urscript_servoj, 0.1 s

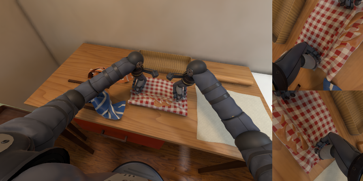R joints 48 20 -47 88 44 -101 21, 528 -108 868, -43 -19 -88, 81 35 -47, 0, tips 16 46 121, 20 58 126, 4 55 124, -12 51 122, -28 53 109. L joints 48 22 -48 90 45 -100 24, 523 117 868, -44 17 -88, -83 31 47, 0, tips 16 -45 122, 19 -59 126, 4 -54 124, -12 -51 121, -27 -53 110. Torso joints 704. Base. Head 15 52. Camera 123 19 1409, 60 16 -79, 26 -97 0
servoj([0.8329, 0.3446, -0.8129, 1.5378, 0.7613, -1.7550, 0.3666]) # right
rq_move(255) # right
set_thumb([0.016, 0.046, 0.121]) # right
set_index([0.020, 0.058, 0.126]) # right
set_middle([0.004, 0.055, 0.124]) # right
set_ring([-0.012, 0.051, 0.122]) # right
set_little([-0.028, 0.053, 0.109]) # right
servoj([0.8325, 0.3858, -0.8328, 1.5718, 0.7850, -1.7458, 0.4262]) # left
rq_move(255) # left
set_thumb([0.016, -0.045, 0.122]) # left
set_index([0.019, -0.059, 0.126]) # left
set_middle([0.004, -0.054, 0.124]) # left
set_ring([-0.012, -0.051, 0.121]) # left
set_little([-0.027, -0.053, 0.110]) # left
set_torso([0.704])
set_base([0.000, 0.000, 0.0000])
set_head([0.2606, 0.9070])

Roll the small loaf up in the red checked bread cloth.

servoj([0.8198, 0.3496, -0.8142, 1.5448, 0.7563, -1.7466, 0.3696]) # right
set_thumb([0.018, 0.064, 0.112]) # right
set_index([0.020, 0.042, 0.119]) # right
set_middle([0.005, 0.049, 0.122]) # right
servoj([0.8216, 0.3891, -0.8357, 1.5748, 0.7791, -1.7369, 0.4268]) # left
set_thumb([0.019, -0.065, 0.112]) # left
set_index([0.020, -0.042, 0.119]) # left
set_middle([0.004, -0.049, 0.122]) # left
set_base([0.000, 0.000, 0.0006])
